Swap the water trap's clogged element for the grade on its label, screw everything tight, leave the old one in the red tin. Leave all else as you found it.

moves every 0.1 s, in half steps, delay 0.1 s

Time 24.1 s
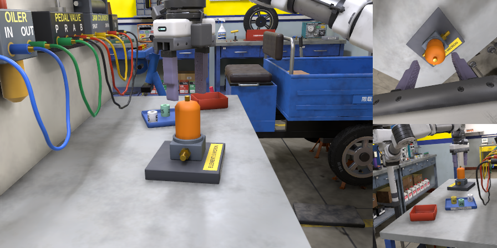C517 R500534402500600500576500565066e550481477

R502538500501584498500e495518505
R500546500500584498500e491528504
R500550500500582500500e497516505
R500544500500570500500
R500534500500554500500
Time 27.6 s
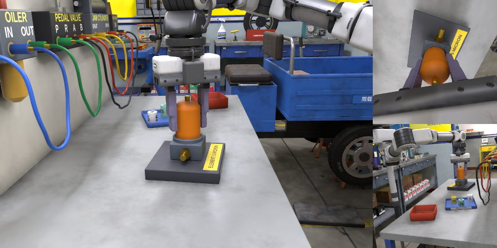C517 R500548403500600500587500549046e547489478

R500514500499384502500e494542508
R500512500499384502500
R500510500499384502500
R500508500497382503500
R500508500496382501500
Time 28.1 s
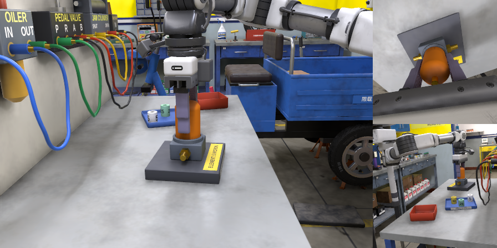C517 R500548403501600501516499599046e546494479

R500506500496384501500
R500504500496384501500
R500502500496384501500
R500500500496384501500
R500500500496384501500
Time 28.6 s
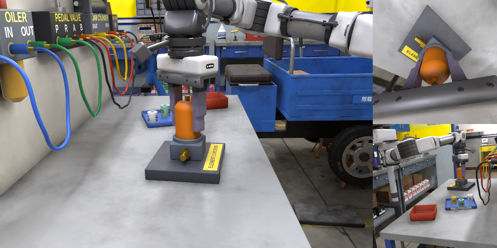C517 R500548403500600502425499566046e545499479

R500500500496384499500
R500500500496384499500e503510505
R500500500496386499500e505496505
R500500500496386499500
R500500500496386499500
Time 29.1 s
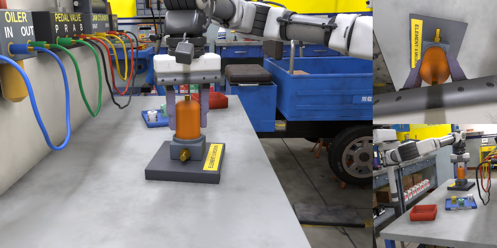C517 R499548403499600501404500471046e545501479

R500500500498384499500
R500500500498384499500e503500503
R500500500498384499500e505486503
R500500500498386499500
R500500500498386499500
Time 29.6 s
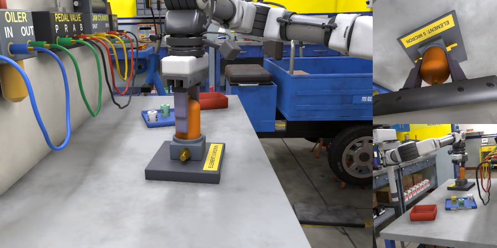C517 R499548403499600501484501401046e545502479

R500500500498386499500
R500500500498384499500
R500500502500392498511
R500500502500430498500
R500500502500472498500
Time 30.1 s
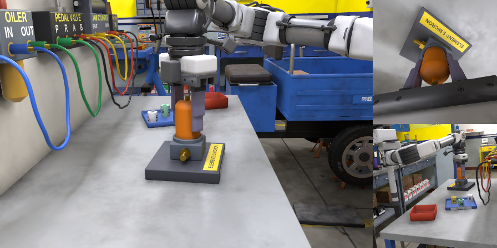C517 R499548403499600500566501425046e544505479

hold
hold
hold
R500500498500508500500
R500500498500544500500
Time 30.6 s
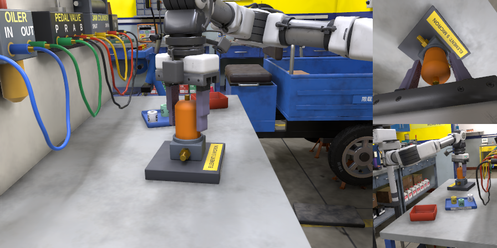C517 R499548403500600500575500434057e544506479

R500500500500586500500
R500500500500610498500
R502502500500614498500
R500502500500614498500
R500500500500614500500
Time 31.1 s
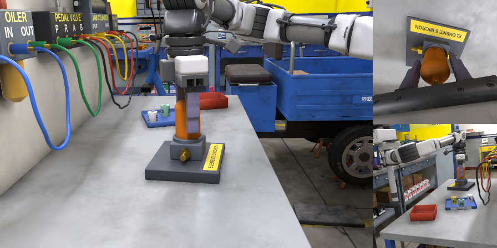C517 R500548403500600500506500400057e545502479

R500498500500614500500
R502500500500614498500
R500500500500614498500
R500500500501616498500
R500500500501616498500
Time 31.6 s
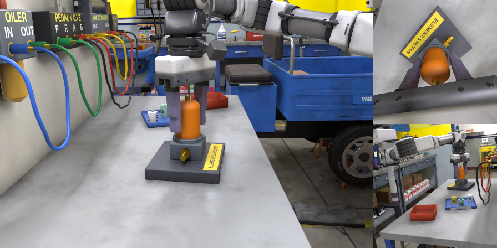C517 R499548403500600500419500442057e546495479

R500500500500614500500e506478499
R500500500500614500500
R500500500500614498500
R500500500500614498500
R500500500502614500500
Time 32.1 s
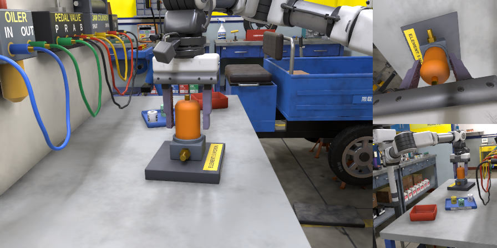C517 R500548403501600500407501538057e548489479

R500500500502614500500
R500500498500614500500
R500500500500616500500e505482497
R500500500500616498500e498506500
R500500500500614498500
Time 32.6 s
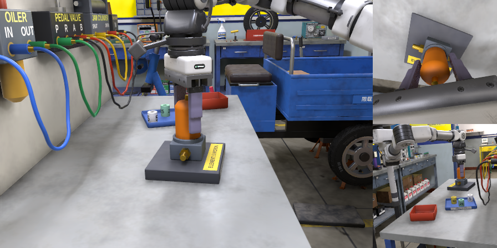C517 R500548403500600500483500599057e549483478

R500500500500606498475e503486497
R500500500502572500500e501492498
R500500500500532500500e496510501
R500500500500508500500
hold
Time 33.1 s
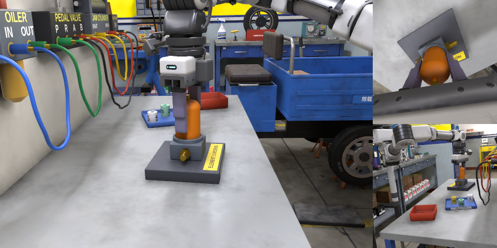C517 R500548403500600500544500590046e549483478

hold
hold
hold
R500500500500454500500
R500500500498410500500
R500498500498388500500
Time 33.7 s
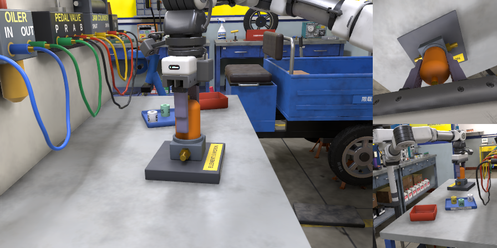C517 R500548403500600500526500597046e549484478

R500498500499386502500
R500498500499384502500
R500498500499384502500
R500498500498384500500
R500498500496386501500
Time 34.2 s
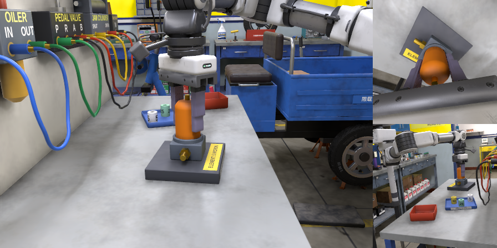C517 R500548403501600501425500566046e546492479

R500498500496386501500
R500498500496384501500
R500498500496384501500
R500498500496384501500
R500498500496386501500
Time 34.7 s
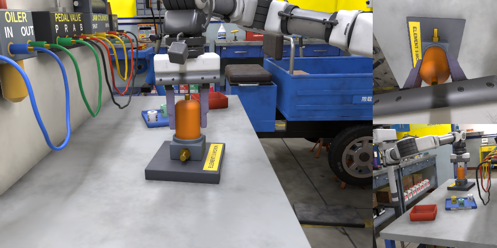C517 R499548403500600502404500471046e545498479

R500498500496386499500
R500498500496384499500
R500498500496384499500
R500498500496386499500e505498505
R500498500496386499500
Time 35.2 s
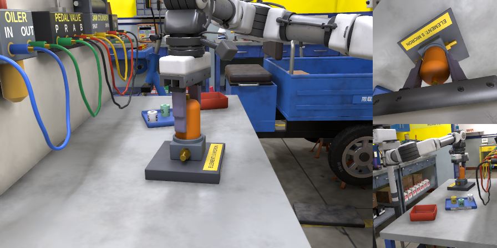C517 R499548403499600502464501407046e544502479

R500498500496384499500
R500498500498384499500
R500498500498384499500
R500498500498392499511
R500498502498430499500
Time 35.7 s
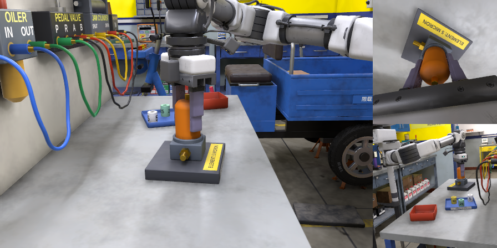C517 R499547403499600501560501420046e544504479

hold
R502500500
R501502498500506498500
R500502498500544498500
R500500500500586498500
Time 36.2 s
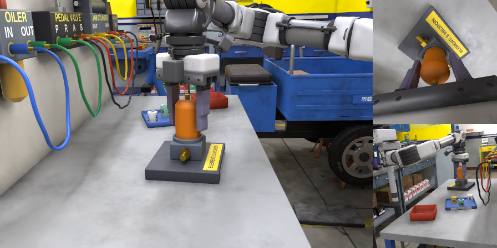C517 R500547403500600500573500431057e544506479

R500500500500610498500
R500500500500614498500
R500500500502614500500
R500498500502614500500
R502500500500614498500
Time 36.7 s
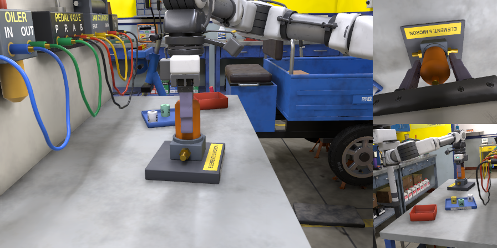C517 R499547403500600500486500401057e545501479

R500500500500616498500
R500500500500616498500
R500500500500614500500
R500500500500614500500
R500500500502614500500
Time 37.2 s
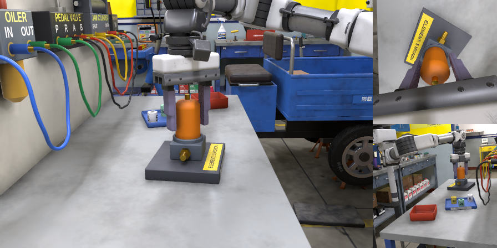C517 R500547403500600500409500459057e546495479

R500500500501614498500
R500500500500614498500
R500500500500614500500e508476498
R500500500500614500500
R500500500500616498500
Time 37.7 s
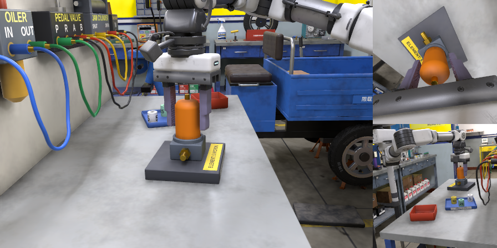C517 R500547403500600500423500563057e548486478

R500498500500616498500
R500498500502614500500e500494498
R500500500502614500500e498504500
R500502498500614498500e500500500
R500500500500608498475e498506500
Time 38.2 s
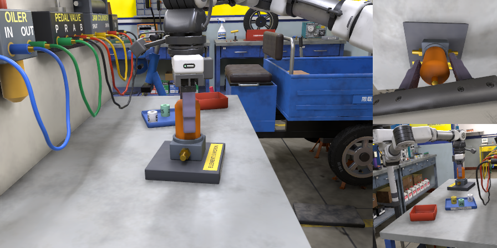C517 R499547403500600500513500599057e549483478

R500500500500572500500
R500500500500532500500
R500500500500508500500
hold
hold
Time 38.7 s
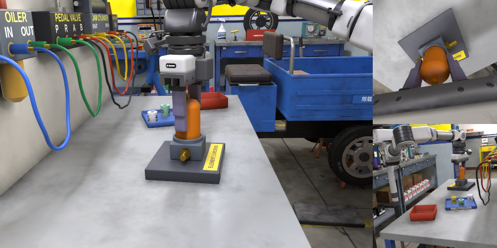C517 R500547403500600500544500590046e549484478

hold
hold
R500500500500454500500
R500500500500410500500
R500500500500386502500
R500500500499386502500
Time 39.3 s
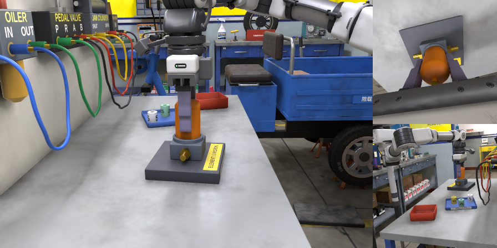C517 R500547403501600500506500600046e548486478

R500500500499386502500
R500500500499386502500
R500500500499384502500e493536504
R500500500497384503500
R500500500497384503500
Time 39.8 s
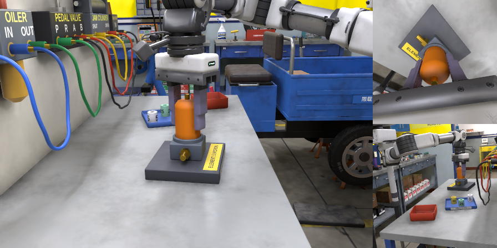C517 R500547403501600501419500558046e546494479

R500500500497384503500
R500500500496386501500
R500500500496386501500
R500500500496384501500
R500500500496384501500
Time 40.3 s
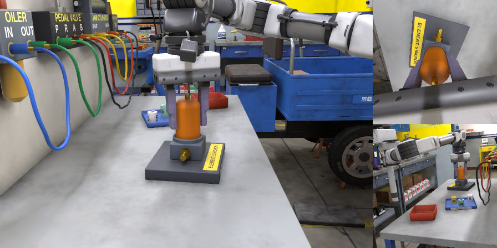C517 R500547403500600501407501462046e545500479

R500500500498386500500
R500500500500386500500e502486500
R500498500500384502500
R500498500499384502500
R500498500498384500500
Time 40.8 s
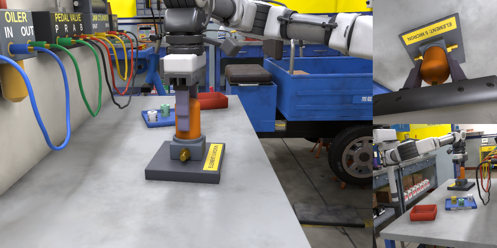C517 R500547403500600500493500400046e545502479

R500498500500386500500
R500498500500386502500
R500498500500392502500
R500496500500430500500
R500494500500472500500
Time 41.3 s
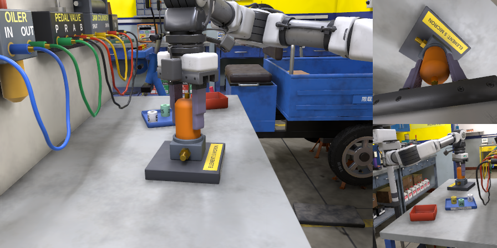C517 R499547403500600500572500430046e544506479

R500494500
R500496500500500500500
hold
hold
R500494500e502482500
R500484500500504500500e504466499
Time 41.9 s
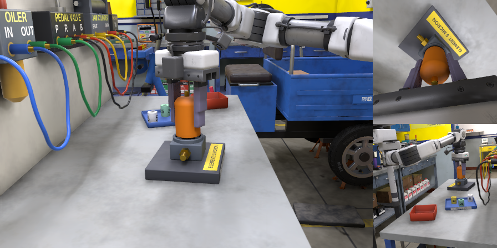C517 R499546403500600500575500434046e544506479

R500470500500522500500e508448500
R500458500500546500500e508450498
R500448500500572500500e509446496
R501444496500592498500
R500456477500602498500
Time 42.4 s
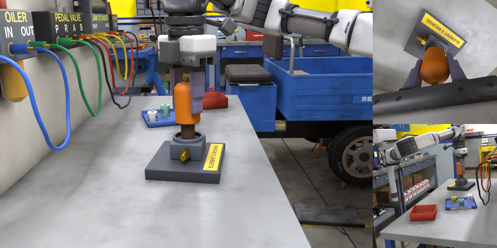C517 R499537403500600500545500411046e546492478

R500472451501604498500
R499492422501602498500e463466445
R500506403500602500500e454476433
R500526395500604500500
R499542397500606500500
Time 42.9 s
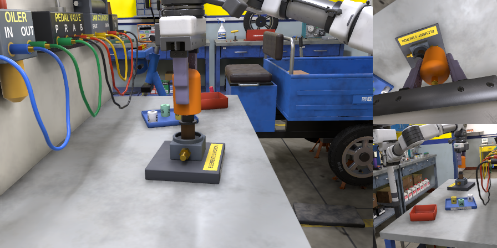C517 R499532389500600500466500406046e540484468

R499564405500604500500
R498580420500604500500
R500588442500604500500
R499584465500602500500
R500568484500586500500
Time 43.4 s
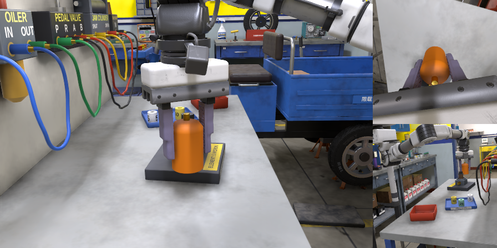C517 R499549367500600501405500470046e530482450

R500548492498566500500
R501528498498538500500
R500516500
R500510502
R500508500
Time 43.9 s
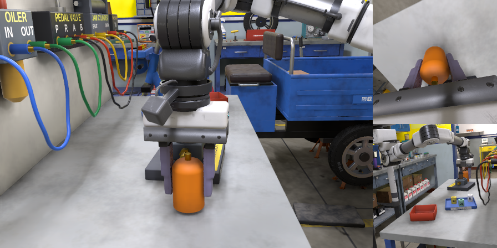C517 R499561364500600500402500518046e528484448

hold
hold
R500500500
hold
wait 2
R500500500500500500513
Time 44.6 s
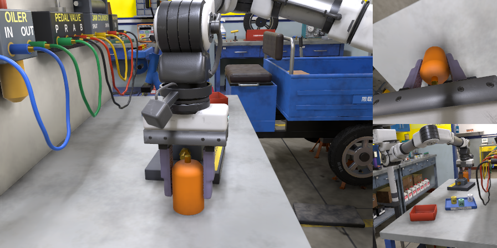C517 R499561364500600500402500518046e528484448

hold
hold
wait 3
R500498500
R500494500
R500482500500508500500
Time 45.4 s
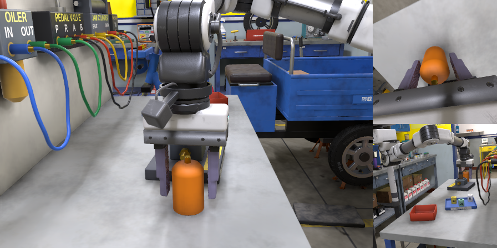C517 R499561364500600500402500518059e528484448

R500464500500530500500e501502504
R500446500501558498500e503496505
R500432500501584498500e503496505
R499426504502602500477e504498509
R500432516500608500500e508496516
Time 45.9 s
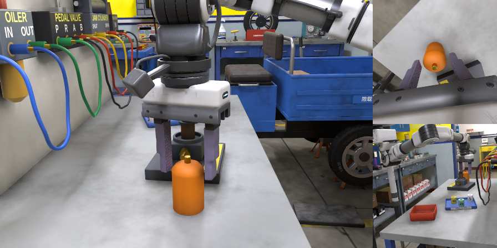C517 R499549364500600500419500559059e529483449

R501442535500610500500e514502530
R500450558501610498500e526492547
R502462580501610498500e540484560
R502472597501610498500e548492574
R501484601502610500500e552496575
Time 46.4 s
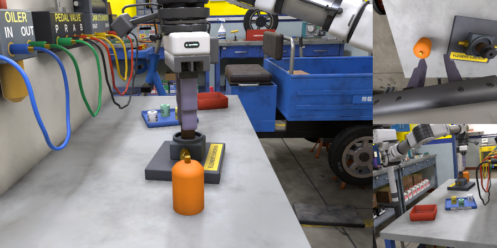C517 R499536378500600500503500600036e537481462

R500494599500610498500e557492570
R500504591501610498500e549508564
R502514574501610498500e541510549
R501520551502602500500e533498531
R501520529502584500500
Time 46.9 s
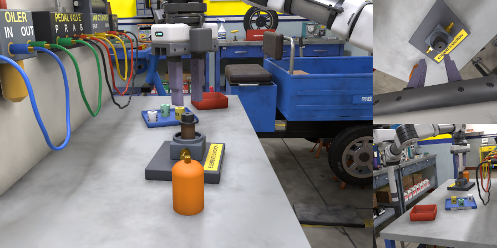C517 R499536400500600500584500554036e549481476

R499514513500560500500
R499510504500532498500
hold
hold
R500508498
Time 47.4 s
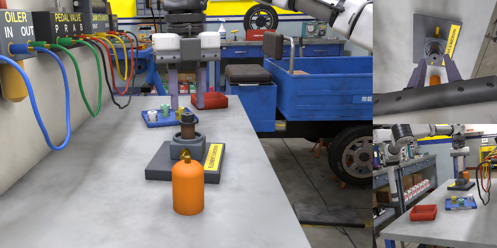C517 R500539403500600499598500520036e551480477

R500518498500498500500
R500526500
R500524500500498500500
R500514500
hold
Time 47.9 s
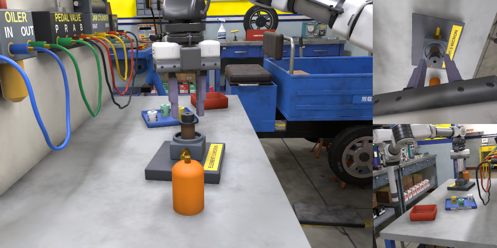C517 R499543403501600500598500522036e550482477

hold
R500500500500500500473
hold
hold
hold
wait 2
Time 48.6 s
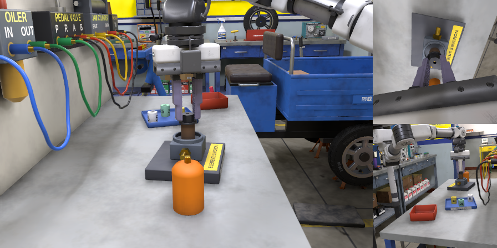C517 R499543403501600500598500522022e550482477

R500502500
R500504500
R500508500500498500500
R500510500500494502500
R500510500500484502500
R500510500500472502500
R500510500500454502500
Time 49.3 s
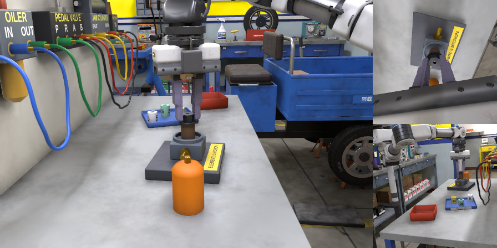C517 R500543403500600500595500531021e549482477

R500510500500436502500
R500510500500442502500
R500510500500468502500
hold
hold
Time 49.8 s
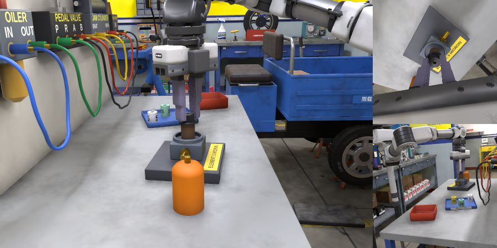C517 R500543403501600500579499562021e548485478

R498508500499454502500
R498506500499408502500
R498504500499384502500
R498504500499384502500e491540506
R498502500497382503500
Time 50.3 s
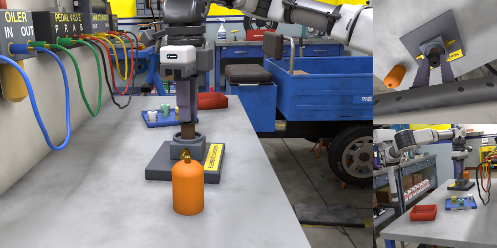C517 R500543403501600501530499595021e547489478

R498500499497382503500
R498500499497382503500
R498500499496384501500
R498500499496384501500
R498500499496384501500
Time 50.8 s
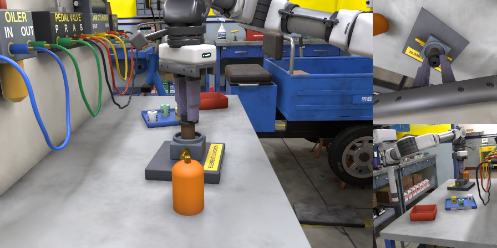C517 R500543403500600502427499569021e545497478

R500500498496382501500e503506505
R500500498496382499500e506498507
R500500498496384499500
R500500498496384499500e501512504
R500500498496384499500e505494503
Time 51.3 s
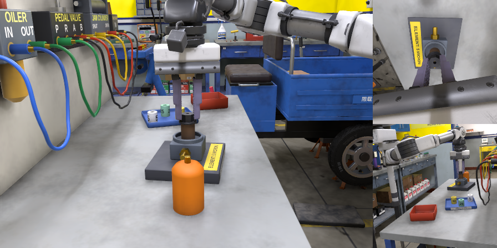C517 R499543403500600501404500473021e545499479

R500500498496384499500
R501500498498384499500
R501500498498384499500e496516499
R501500498498384499500e502492501
R502500500498384499500
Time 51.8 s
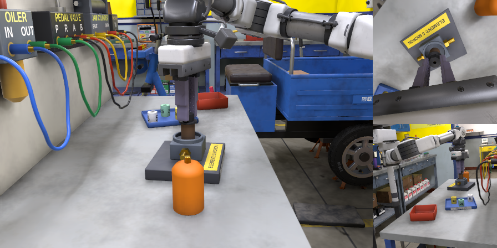C517 R499543403500600501472501404021e545498479

R502500500498384499500
R502500500498384500500
R502500500498384500500
R502500500498392499511
R502500500498430499500
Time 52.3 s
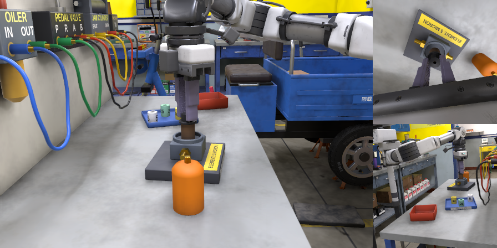C517 R499543403500600501559501419021e544502478

R502500500498470500500
hold
R498500500500508500500
R498500500500544498500
R500500500500584498500
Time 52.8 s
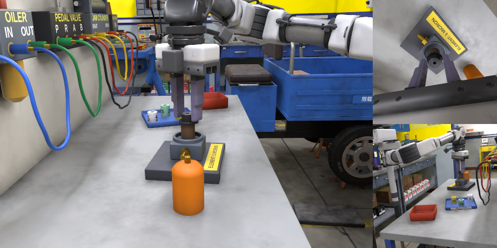C517 R499543403500600500572500431032e544504479

R500500500500606498500
R500500502500610498500
R500500500500612500500
R500500500502612500500
R501500498501612498500
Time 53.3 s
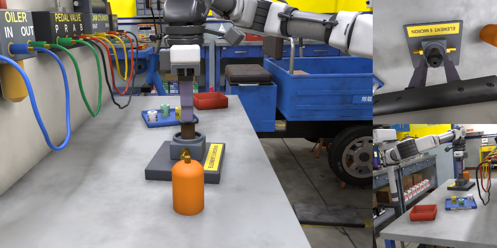C517 R499543403500600500488500401032e545499479

R500500500500610498500
R500500500500610500500
R500500500500612500500
R500500500500612498500
R500498500500610498500
